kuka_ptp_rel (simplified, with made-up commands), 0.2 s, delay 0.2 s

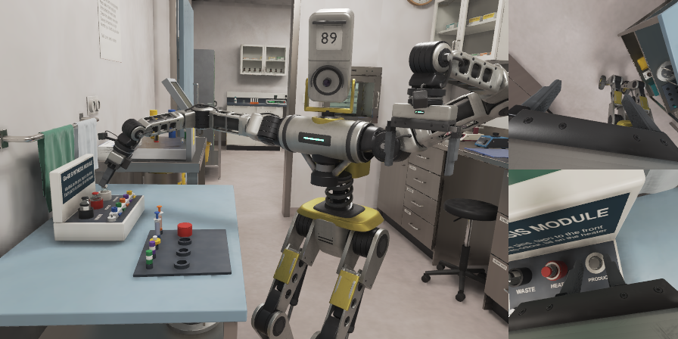R joints 116 76 -124 79 -105 62 51, 499 -591 924, 37 -34 -87, -67 -74 0, 36. L joints 5 120 15 104 124 -101 20, 325 396 1119, 0 0 -100, 0 -100 0, 110. Torso joints 355. Base. Camera 1135 682 1268, -72 -66 -21, -68 74 3

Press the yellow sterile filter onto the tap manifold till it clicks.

R: PTP_REL {A1 -0.16, A2 -1.29, A3 1.49, A4 6.69, A5 -2.19, A6 2.57, A7 6.01}
L: PTP_REL {A1 0.05, A2 0.00, A3 0.00, A4 0.04, A5 0.01, A6 -0.02, A7 0.03}
